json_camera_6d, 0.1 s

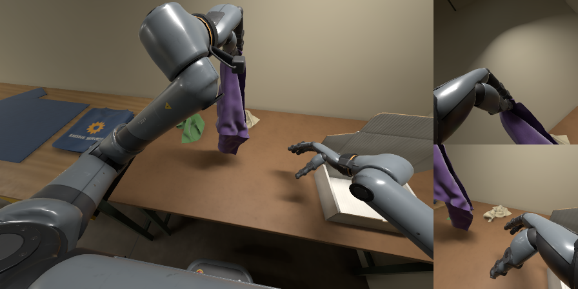R 282 60 557, -56 44 70, 11 -80 59, 89, tips 16 -6 124, 28 100 125, 6 100 125, -17 100 121. L 48 -237 387, 32 -1 95, -30 95 11, 0, tips 16 -37 125, 24 -51 125, 6 -51 126, -13 -48 121. Base. Head 9 49. Camera 624, 0 -66 -75
{"right": {"position": [0.282, 0.060, 0.557], "rotation": [-0.819, -0.415, -0.397, 0.115, -0.796, 0.595], "gripper": 0.089, "thumb": [0.016, -0.006, 0.124], "index": [0.028, 0.100, 0.125], "middle": [0.006, 0.100, 0.125], "ring": [-0.017, 0.100, 0.121]}, "left": {"position": [0.048, -0.237, 0.387], "rotation": [0.899, 0.317, -0.303, -0.296, 0.948, 0.114], "gripper": 0.000, "thumb": [0.016, -0.037, 0.125], "index": [0.024, -0.051, 0.125], "middle": [0.006, -0.051, 0.126], "ring": [-0.013, -0.048, 0.121]}, "base": [0.000, 0.000, 0.000], "head": [0.151, 0.852]}

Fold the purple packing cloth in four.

{"right": {"position": [0.282, 0.060, 0.557], "rotation": [-0.819, -0.415, -0.397, 0.115, -0.795, 0.595], "gripper": 0.089, "thumb": [0.017, -0.006, 0.124], "index": [0.029, 0.100, 0.125], "middle": [0.006, 0.100, 0.125], "ring": [-0.017, 0.100, 0.122]}, "left": {"position": [0.051, -0.266, 0.352], "rotation": [0.874, 0.357, -0.331, -0.295, 0.929, 0.224], "gripper": 0.000, "thumb": [0.019, -0.062, 0.115], "index": [0.023, -0.038, 0.120], "middle": [0.006, -0.043, 0.122], "ring": [-0.013, -0.048, 0.121]}, "base": [0.000, 0.000, 0.000], "head": [0.151, 0.852]}
